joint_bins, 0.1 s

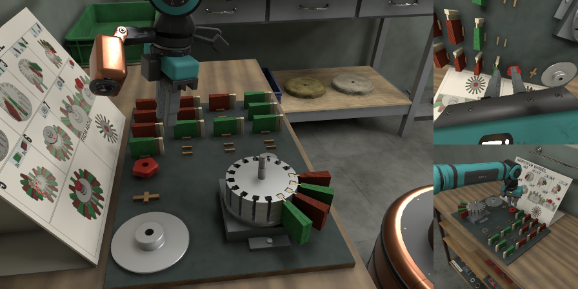R joints -6 17 84 1 70 -29, 857 81 114, 15 3 -99, -56 83 -6, 22. Camera 755 647 441, 2 -82 -57, -100 -1 -1

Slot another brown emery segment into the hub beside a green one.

132 132 125 129 125 144 52
